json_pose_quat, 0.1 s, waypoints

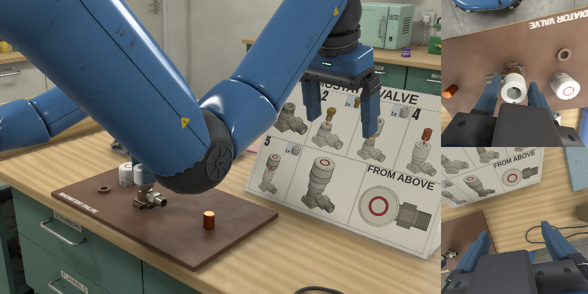R 635 -184 269, 28 2 -96, 1 -100 -2, 94. L 509 193 89, 0 0 -100, 26 97 0, 52. Camera -15 -596 503, 64 68 -36, 73 -68 1
{"right": {"position": [0.635, -0.184, 0.269], "rotation": [0.009, -0.990, -0.002, -0.141], "gripper": 0.094}, "left": {"position": [0.509, 0.193, 0.089], "rotation": [0.001, -0.132, -0.991, -0.002], "gripper": 0.052}}

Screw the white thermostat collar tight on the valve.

{"left": {"rotation": [0.002, -0.136, -0.991, 0.001], "gripper": 0.012}}
